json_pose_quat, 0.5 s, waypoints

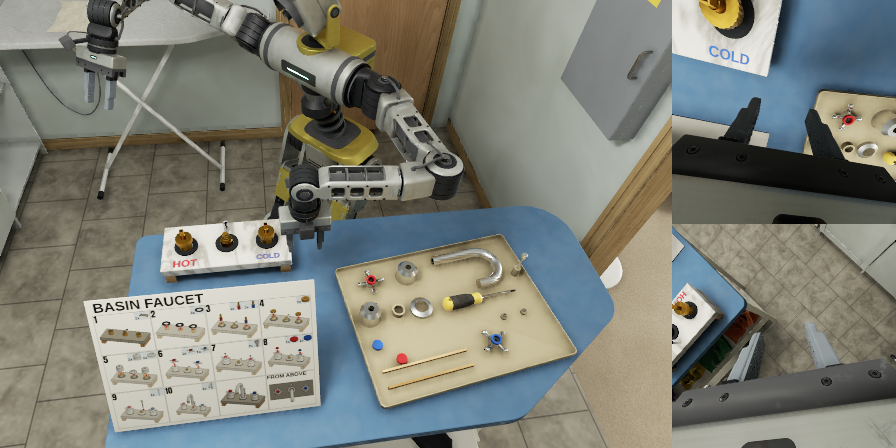R 498 -318 296, 46 12 -88, 24 -97 0, 52. L 405 286 139, -1 0 -100, -75 66 1, 57. Base. Camera 922 748 1040, -52 -38 -76, -63 77 5
{"right": {"position": [0.498, -0.318, 0.296], "rotation": [0.032, -0.962, -0.117, -0.245], "gripper": 0.052}, "left": {"position": [0.405, 0.286, 0.139], "rotation": [0.007, 0.414, -0.910, -0.001], "gripper": 0.057}, "base": [0.000, 0.000, 0.000]}

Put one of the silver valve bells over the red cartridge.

{"right": {"position": [0.498, -0.319, 0.296]}, "left": {"position": [0.400, 0.384, 0.115], "rotation": [0.003, 0.672, -0.741, -0.001], "gripper": 0.060}}
